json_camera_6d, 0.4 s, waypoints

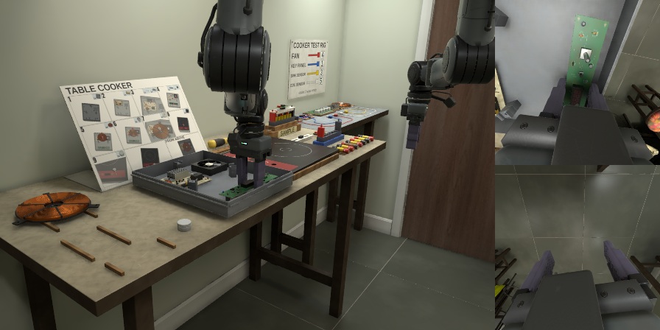R 516 -73 1245, -2 95 30, 45 -26 85, 88. L 8 44 1020, 0 95 30, 80 19 -58, 40. Base. Camera 1195, 2 -95 -30
{"right": {"position": [0.516, -0.073, 1.245], "rotation": [-0.892, -0.150, 0.426, 0.452, -0.260, 0.853], "gripper": 0.088}, "left": {"position": [0.008, 0.044, 1.020], "rotation": [0.604, -0.242, 0.759, 0.797, 0.185, -0.575], "gripper": 0.040}, "base": [0.000, 0.000, 0.000]}

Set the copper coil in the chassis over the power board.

{"right": {"position": [0.516, -0.073, 1.245], "rotation": [-0.892, -0.150, 0.427, 0.452, -0.260, 0.853], "gripper": 0.088}, "left": {"position": [0.008, 0.041, 1.019], "rotation": [0.605, -0.244, 0.758, 0.797, 0.186, -0.575], "gripper": 0.054}, "base": [0.000, 0.000, 0.000]}
